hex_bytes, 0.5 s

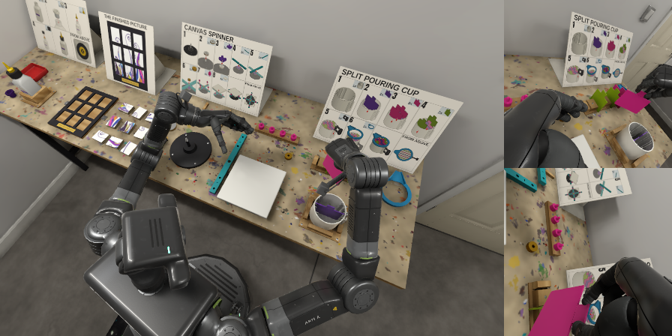R 255 678 382, 32 92 21, -41 -7 91, 12, tips 15 28 124, 15 64 126, 7 45 63, -10 42 56, -22 42 51. L -57 635 441, 62 46 -64, -66 -13 -74, 96, tips 15 12 123, 21 -106 124, 4 -106 125, -13 -107 122, -28 -104 102. Camera 899, -2 88 47, 100 2 0

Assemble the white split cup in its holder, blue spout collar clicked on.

8D15E07846488543DFFFF8008008008008008008008008008008008008008008008047FE804800800800000800800800800800800800800800800800800800800800
